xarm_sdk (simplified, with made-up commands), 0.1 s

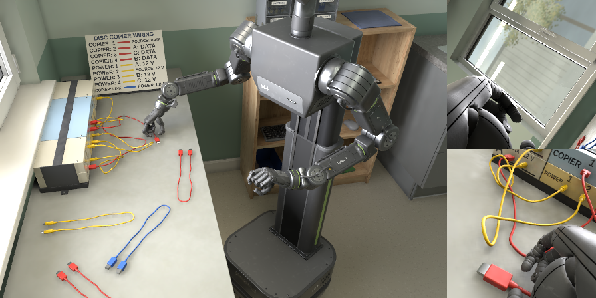R 326 -467 809, 11 33 -94, 95 -31 0, 12, tips 15 22 91, 14 57 91, 6 36 63, -8 34 55, -18 33 50. L 336 105 934, 82 -27 -50, -37 40 -84, 13, tips 14 -22 91, 14 -57 91, 5 -37 62, -9 -34 56, -18 -33 50. Base. Camera 987 719 1783, -52 -59 -62, -76 65 1
right.set_servo_cartesian([326.4, -466.8, 808.6, -179.9, -20.1, 71.6])
right.set_gripper_position(127)
right.move_thumb(14.5, 22.1, 90.6)
right.move_index(14.3, 57.0, 91.2)
right.move_middle(5.6, 36.3, 62.7)
right.move_ring(-8.0, 34.1, 55.3)
right.move_little(-17.8, 32.7, 50.0)
left.set_servo_cartesian([335.8, 105.0, 933.6, -120.7, 13.3, -116.0])
left.set_gripper_position(133)
left.move_thumb(14.1, -21.7, 90.6)
left.move_index(14.2, -57.3, 91.5)
left.move_middle(5.2, -36.5, 62.2)
left.move_ring(-8.6, -33.9, 55.7)
left.move_little(-18.0, -32.9, 50.4)
base.move(0.0, 0.0, 0.0)

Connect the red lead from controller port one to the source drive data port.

right.set_servo_cartesian([326.6, -466.6, 800.0, -179.9, -20.1, 71.1])
right.set_gripper_position(105)
right.move_thumb(14.5, 24.0, 90.6)
right.move_index(14.3, 55.0, 91.2)
right.move_middle(5.6, 36.1, 62.4)
right.move_ring(-8.2, 33.9, 55.9)
right.move_little(-17.6, 32.7, 50.1)
left.set_servo_cartesian([335.6, 105.1, 933.7, -120.6, 13.3, -116.0])
left.set_gripper_position(139)
left.move_thumb(14.1, -20.9, 90.3)
left.move_index(13.7, -57.5, 91.3)
left.move_middle(5.1, -37.0, 61.6)
left.move_ring(-8.6, -34.0, 55.8)
left.move_little(-17.8, -32.9, 50.4)
base.move(0.1, -0.1, 0.0)
